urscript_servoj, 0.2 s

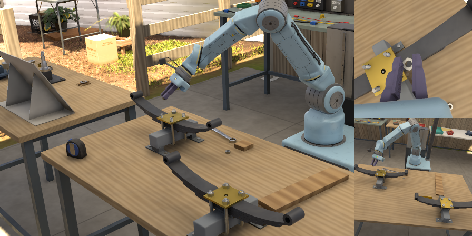R joints 10 30 -48 108 85 46 66, 521 -384 173, 72 -28 -64, -36 -93 0, 16. Torso joints 473. Camera 1645 1115 824, -57 -73 -37, -77 64 -7
servoj([0.1829, 0.5323, -0.8392, 1.8927, 1.4906, 0.7988, 1.1562])
rq_move(200)
set_torso([0.473])

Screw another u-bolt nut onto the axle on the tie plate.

servoj([0.0966, 0.5025, -0.8173, 1.9267, 1.5155, 0.7541, 1.1474])
rq_move(255)
